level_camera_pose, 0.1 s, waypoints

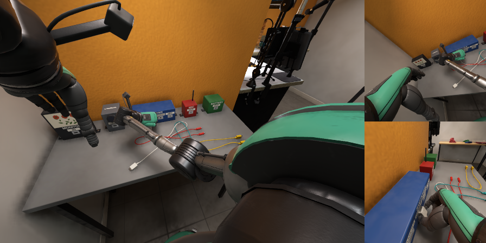R -163 500 568, -16 81 56, 97 1 26, 7, tips 16 31 124, 15 61 125, 7 45 62, -10 43 55, -22 42 50. L -190 187 200, 0 100 0, 63 0 -78, 96, tips 15 12 123, 21 -106 124, 4 -106 125, -13 -107 122, -28 -104 102. Base. Head -39 39. Camera 549, 2 66 75, 100 -3 0
R459625392484581556597501526007t500500500i500500500m500500500r500500500l500500500 L452547300500600500563500422096t500500500i500500500m500500500r500500500l500500500 B500500500 E500500

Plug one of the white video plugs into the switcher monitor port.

R459625392485584553596500528008t500498500i500501500 L453547300
